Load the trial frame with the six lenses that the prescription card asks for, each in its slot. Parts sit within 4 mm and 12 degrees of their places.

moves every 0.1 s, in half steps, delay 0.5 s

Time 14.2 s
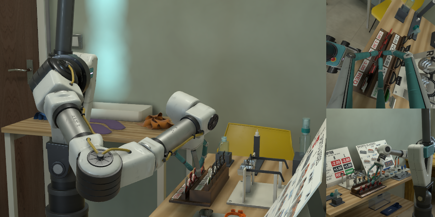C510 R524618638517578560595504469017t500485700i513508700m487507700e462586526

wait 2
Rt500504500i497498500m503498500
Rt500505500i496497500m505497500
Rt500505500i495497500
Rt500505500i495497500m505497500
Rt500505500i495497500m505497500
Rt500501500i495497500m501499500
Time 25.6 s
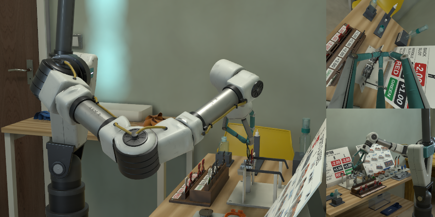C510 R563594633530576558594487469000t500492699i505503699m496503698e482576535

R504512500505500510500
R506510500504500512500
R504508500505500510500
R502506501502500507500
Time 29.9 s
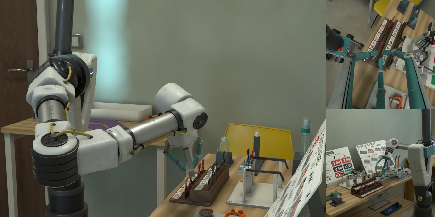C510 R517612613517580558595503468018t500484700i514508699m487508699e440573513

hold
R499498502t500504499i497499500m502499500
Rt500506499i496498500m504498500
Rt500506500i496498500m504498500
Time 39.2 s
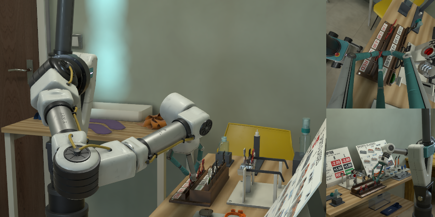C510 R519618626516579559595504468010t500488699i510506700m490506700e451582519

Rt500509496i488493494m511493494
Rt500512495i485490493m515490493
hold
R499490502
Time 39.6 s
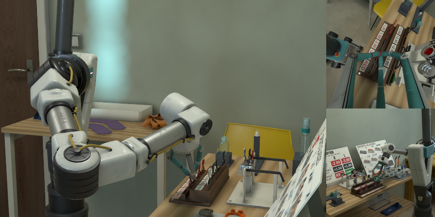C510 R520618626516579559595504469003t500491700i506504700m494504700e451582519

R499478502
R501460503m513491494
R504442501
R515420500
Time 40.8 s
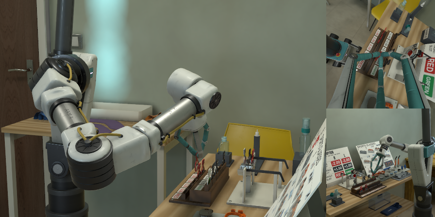C510 R526600625516579559595504468000t500492699i505503699m496503699e459577520

R601494479
R574508486499502497500
R547512490
R523510496
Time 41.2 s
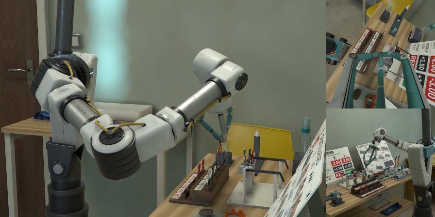C510 R544588621517579558595502469000t500492699i505503699m496503699e472573526

hold
hold
R499498502499500497500
hold
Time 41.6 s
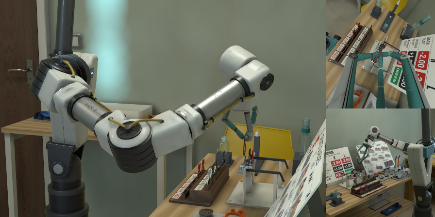C510 R560587618518579558595501469000t500492699i505503699m496503699e481571532

hold
R497508503t500511496i487490493m512490494
R497518503
R497530503
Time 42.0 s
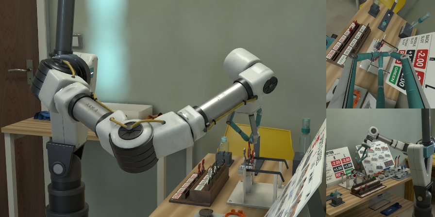C510 R562588617519579558595501468000t500492699i505503699m496503699e482571532

R499536502
R499538502
R497536501
R497528501
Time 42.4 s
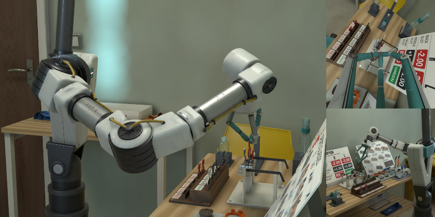C510 R562589617520579558595500468000t500492699i504503699m496503699e481571532

R499524504
R499520504499500502500
R499516504
R499512502501500503500
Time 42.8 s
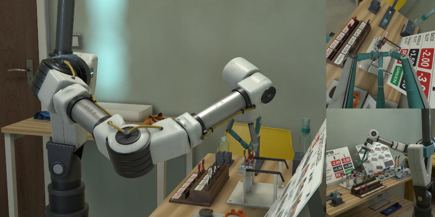C510 R562595617520579558595500468000t500492699i504503699m496503699e480574532

R499510502501500503500
hold
R499502502i488489494
hold
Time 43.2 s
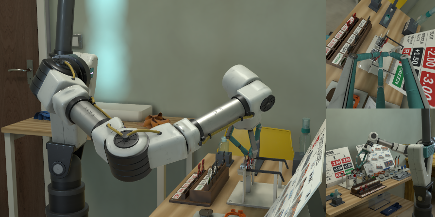C510 R562600617519579558595500468000t500492699i504503699m496503699e478576532

hold
Rt500506498i494495497m506495497
Rt500501500i500501500m500501500
R497498503t500499500i501501500m499501500
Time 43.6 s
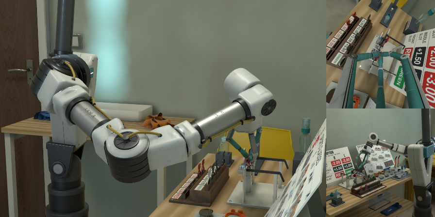C510 R562601617518579558595502468000t500492699i504503699m496503699e478577532

Rt500499500i501501500m498501500
Rt500498500i502500500m498500500
Rt500497500i502501500m497501500
Rt500494500i506503500m494503500
Rt500496500i506503500m494503500
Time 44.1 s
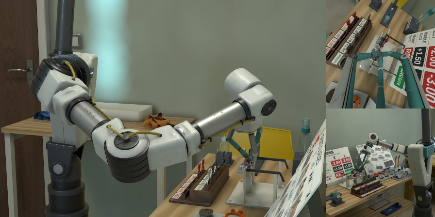C510 R562601617518579558595502468002t500491699i506504699m495504699e478577532

Rt500499500
hold
hold
hold
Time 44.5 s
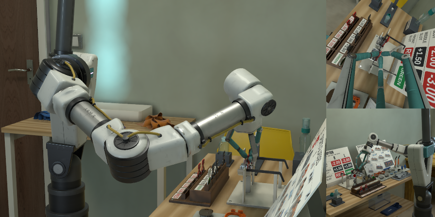C510 R562602617518579558595502468008t500487699i508505699m492505699e478577532

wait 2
R496492500
R493484495
R491474490
R489464489
R486464503
R481468527502500501500
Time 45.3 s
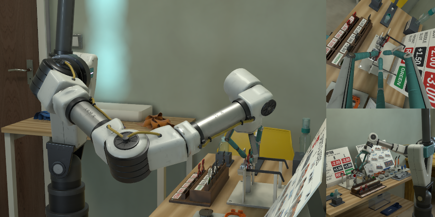C510 R562602617518579558595502468017t500485699i513507699m487508699e478577532

R473480558504500501500
R465492589504500500500
R463504610504500500500
R461512622506500500500
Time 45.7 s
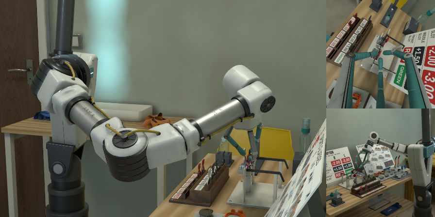C510 R561599615518579558595502468017t500485699i513507699m487508699e478575531

R461522626
R464530625506500500500
R468538614
R475544596504500500500
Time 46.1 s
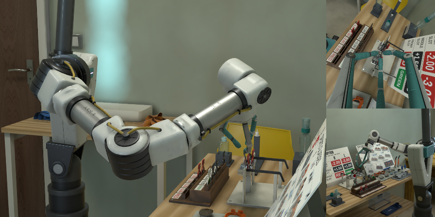C510 R557595625518578560595502468017t500485699i513507699m487508699e480576533

R484546569
R490544541
R496538522
R496532511
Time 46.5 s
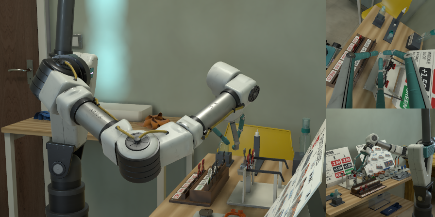C510 R551599645518577562595503468017t500485699i513507699m487508699e485581541

R497520507
R496510505
hold
hold
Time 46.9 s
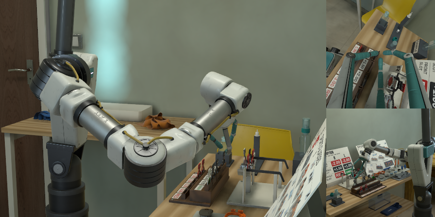C510 R549605655518576563595504468017t500485699i513507699m487508699e487584544

hold
Rt500502500i498499500m501499500
Rt500504500i496498500m503498500
hold
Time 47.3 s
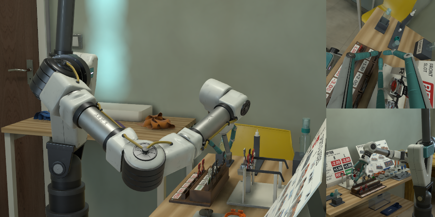C510 R548610657518576563595504468017t500485699i513507699m487508699e486587545

Rt500504500i496498500m503498500
R499498504t500504500i496498500m503498500
Rt500504500i496498500m503498500
Rt500499500i500499500m504498500
Ri501500500m504498500
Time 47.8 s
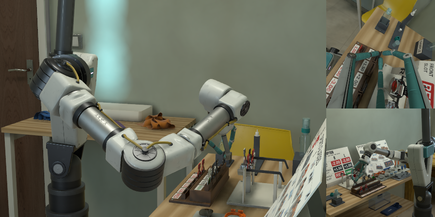C510 R548610657518576563595504468012t500488699i511506699m489506699e485587545

Rm504497500
Rm504497500
Rt500504499i495497498m504498498
Rt500509497i489494496m508495496
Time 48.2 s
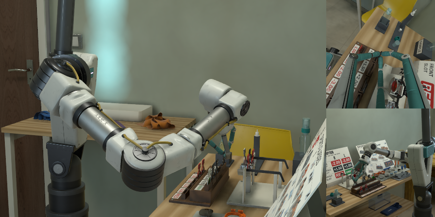C510 R548610657518576563595504468005t500491700i507505700m492505699e486587545

Rt500513495i484491493m513492493
Rm513491493
R499496502m514491493
R499488502
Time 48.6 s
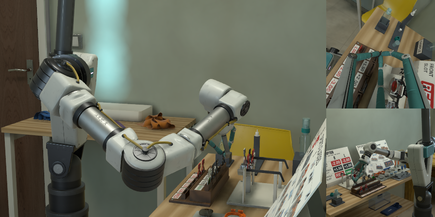C510 R548610657518576563595504468004t500489699i508505700m496503700e486587545

R499478502
R500462500
R500448494
R505438472500500496500
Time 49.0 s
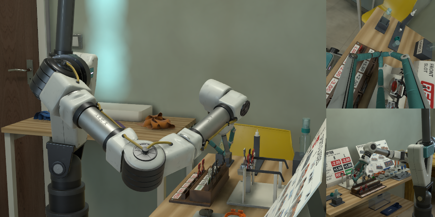C510 R548610657518576563595504468000t500492698i505503698m496503699e486587545

R507436445498500493500
R511440412496500488500
R515446392495500485500
R520456377495500485500
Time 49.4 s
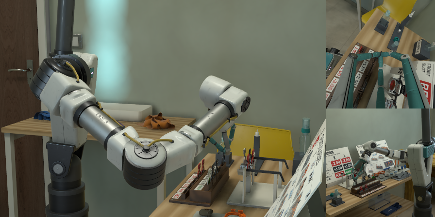C510 R549605656518576563595504468000t500492698i505503699m496503699e487584545

R522466373493500484500
R525482383494500487500
R524496400494500487500
R523508430
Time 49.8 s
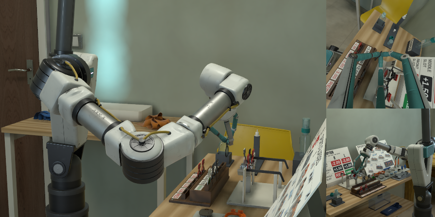C510 R550597647521575562595499468000t500492698i505503699m496503699e485580541

R519514456498500495500
hold
R504506495
hold
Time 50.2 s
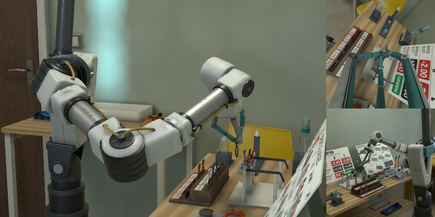C510 R554592626528575560594491468000t500492698i505503699m496503699e476576530

hold
hold
R499506502
R499514502
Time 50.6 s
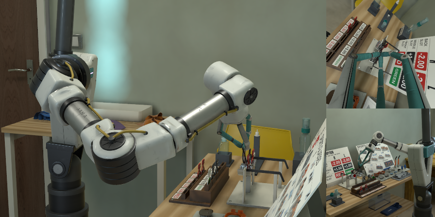C510 R558594618530575559594487469000t500492698i505503699m496503699e472576527

R499520502
R499522504
R499520502
R499520502499500502500
R502516501502500505500
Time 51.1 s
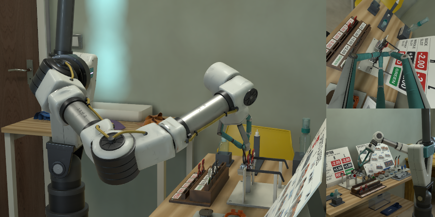C510 R558595618530575559594487468000t500492698i505503699m496503699e471576527

R504514501503500510500
R506510500504500512500
R506508500503500510500
R504504501502500507500
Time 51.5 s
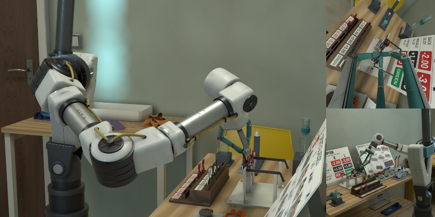C510 R558598618530575559594487468000t500492698i505503699m496503699e470578527

hold
hold
R497498501500500500500
hold
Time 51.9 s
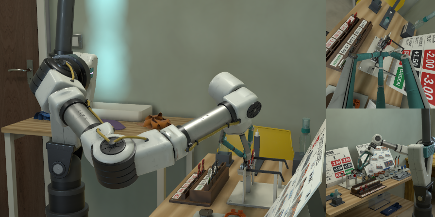C510 R559601618526575560595493468000t500492698i505503699m496503699e471579528

hold
R497498503t500505498i493496497m507495497
Rt500499500i499500500m500500501
Ri501500500m499500500
R497498503t500499500i501501500m499501500
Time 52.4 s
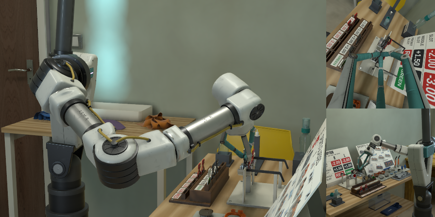C510 R559602618524576561595495468000t500492698i505503699m496503699e472579529

R497498503t500498500i502501500m498501500
R495494502t500497500i502501500m497501500
R494488498t500495500i505502500m491504500
R491478490t500497501i506502500m489504500
R483472483m490503500
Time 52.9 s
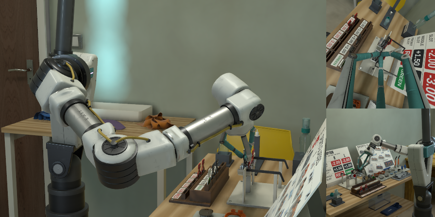C510 R559602618524576561595495468003t500490699i506504699m496504699e472579528

R473470476499500502500i502501500m497501500
R449480471500500504500m501500500
R427492467499500508500t500499500
R402510466500500511500
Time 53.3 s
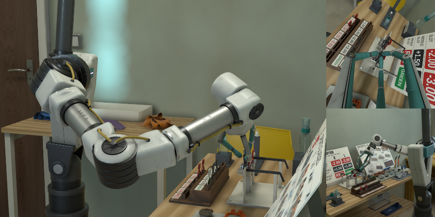C510 R558601618524576561595495468012t500486699i510506699m490507699e472579528

R392524468497500512500
R402536476497500512500
R422540486498500510500
R452542496
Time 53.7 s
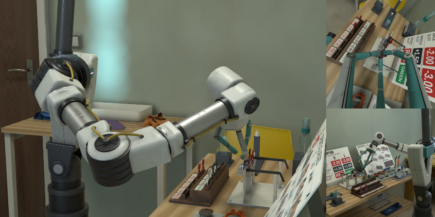C510 R553597613523576561595496468019t500485700i513508699m485508699e469577525

R477542504
R492534510
R496526509
R497514507
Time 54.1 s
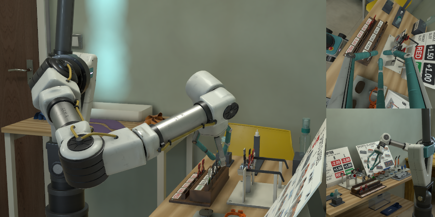C510 R535602608519578560595502468019t500484700i513508699m486508699e453575517

hold
hold
hold
hold
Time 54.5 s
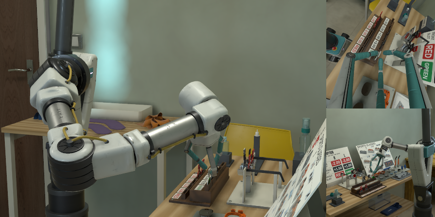C510 R532608608517578560595504468019t500484700i513508699m486508699e450576516

Rt500505500i496498500m503498500
hold
Rt500505500m503498500
Rt500505500i496498500m503498500
Rt500505500m503498500
Rt500505500i496498500m503498500
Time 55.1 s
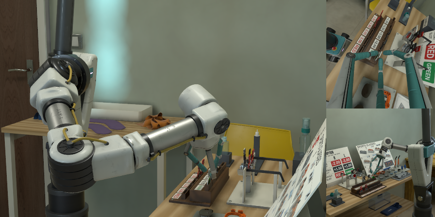C510 R532610609517578560595504468019t500484700i513508699m486508699e449577517

Rt500501500i500499500m500500501
Rt500505498i494495498m505497498
Rt500510496i488492495m511493495
Rt500513494i484490492m515491493
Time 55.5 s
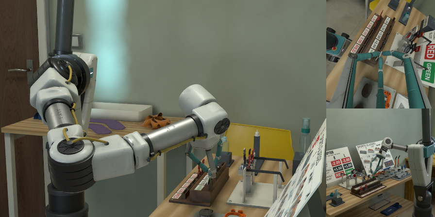C510 R532610609517578560595504468008t500491700i509505699m490506699e449577517

R499494504i487490493m510492495
R499486502t500514495i489489494m511491495
R499472502t500513496
R501458503
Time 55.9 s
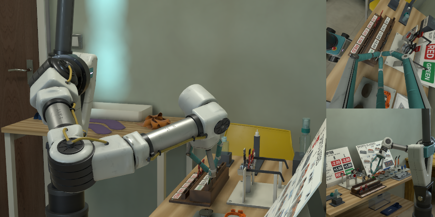C510 R532610609517578560595504468006t500492700i508505700m491506700e449577517

R513448511499500497500
R531444521498498493500t500513495i490488495m510490496
R553444534496498488500
R574444546494500483500
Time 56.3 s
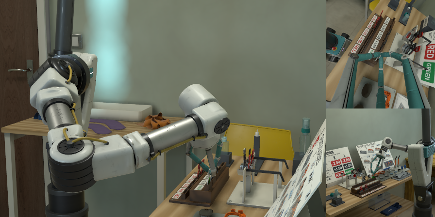C510 R532609609517578560595504468000t500494699i504505698m494505698e450577517

R585450551493500480500
R586462549493500480500
R571478539493500484500i490488494m509490495
R551492524495500490500
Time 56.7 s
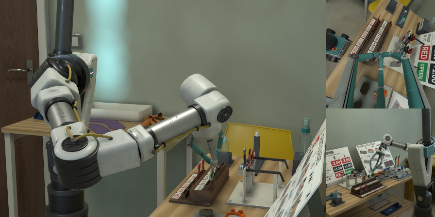C510 R534602609518578560595502468000t500493699i504504698m495504698e454575517

R531500514
R515502506
Ri491488494m508490495
R499498502501500498500
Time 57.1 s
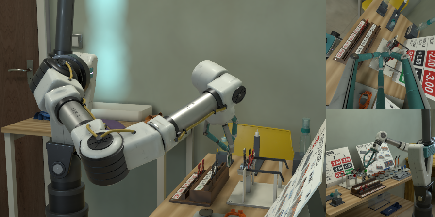C510 R549594617526578557595491469000t500493699i504504699m495504698e470575526

hold
hold
R497506503t500515494i492488495m507491496
R497514503
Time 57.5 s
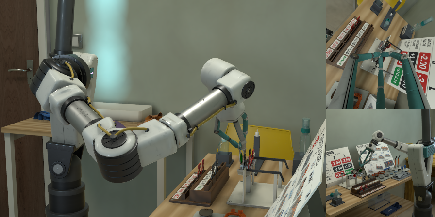C510 R555594619529578556594488469000t500493700i504504699m495504698e473575527

R497522503
R499522502
R499522502
R502520501499500502500
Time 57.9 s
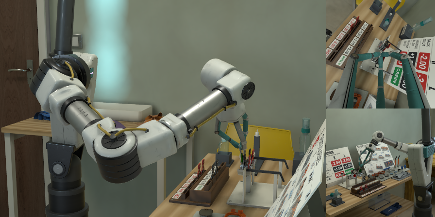C510 R555594619529578556594487469000t500493700i504503698m495503698e473575527

R502516501502500507500i493487495m506490496
R504512500503500510500
R506510500504500512500
R506508500503500510500
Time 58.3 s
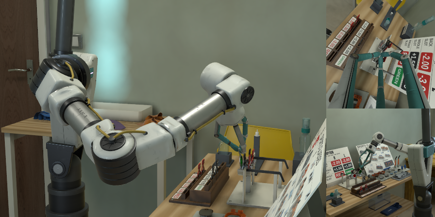C510 R555597619529577556594487469000t500493699i504503699m495503698e471577527

R504506501502500507500
hold
hold
hold
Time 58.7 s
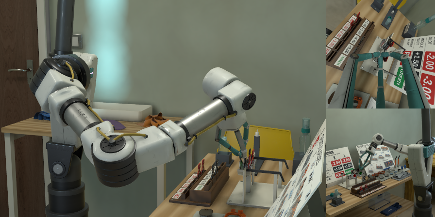C510 R556600619527578557595490469000t500492700i504503698m494503698e472578528

R497500503t500508497i497494498m502495498
Rt500499500i499500500m500499500
Ri501500500m499500500
Rt500499500i501500500m498500500
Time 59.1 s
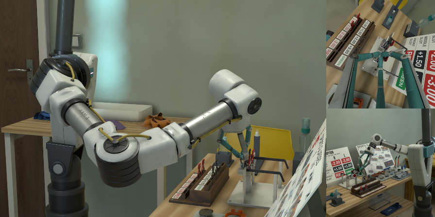C510 R556601619523578558595495469000t500492699i505503699m495503698e473578529

R497498503t500498500i502500500m498501500
R495496502t500497500i503501500m497501500
R493488497t500492500i510504500m490504501
R492478493t500487500i516508500m483508501
R488464487t500487500i517509500m482509501
